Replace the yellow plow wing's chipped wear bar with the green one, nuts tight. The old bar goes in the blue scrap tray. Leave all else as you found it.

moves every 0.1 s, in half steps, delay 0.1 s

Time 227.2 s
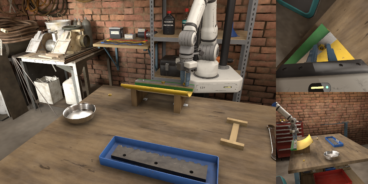C526 R557612501500600500564500423025e595494562

R499498502500386500500
R499500502500386500500
R500500500500388500500
R500500500500388500500
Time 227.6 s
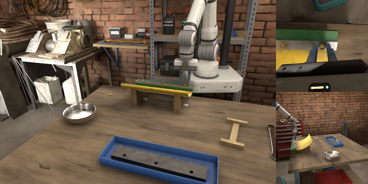C526 R556611502500600500600500494025e595494562

R500500500500386500500
R500500500500386500500
R500500500500386500500
R500498500500388500500
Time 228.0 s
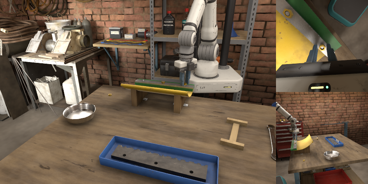C526 R556611502500600500574500568025e596494562

R500500500500388500500
R500500500500386500500
R500500500500386500500
R500498500500386500500
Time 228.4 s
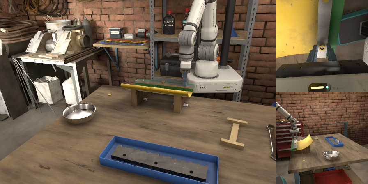C526 R556611502500600500502500600025e596494562

R500498500500394500500
R500500500500432500500
R500500500500472500500
hold
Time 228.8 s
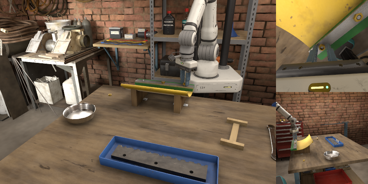C526 R556611502499600500445500584025e596494563

R500500500500500500483
R500500500
hold
hold
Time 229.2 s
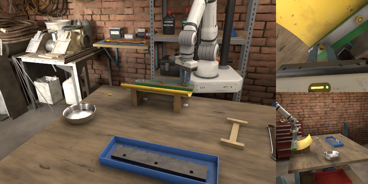C526 R556611502499600500444500583017e596494563

hold
hold
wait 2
R500500500500548500500
R500500500500594500500
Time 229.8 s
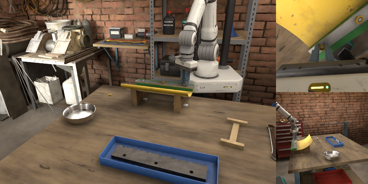C526 R556611502500600500454500589016e596494562

R500500500500616500500
R500500500500616500500
R500500500500618500500
R500500500500618500500
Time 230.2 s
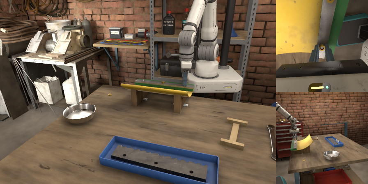C526 R556611502500600500524500597016e596494562

R501500498500618500500
R501500498500616500500
R501500498500616500500
R501500498499618502500
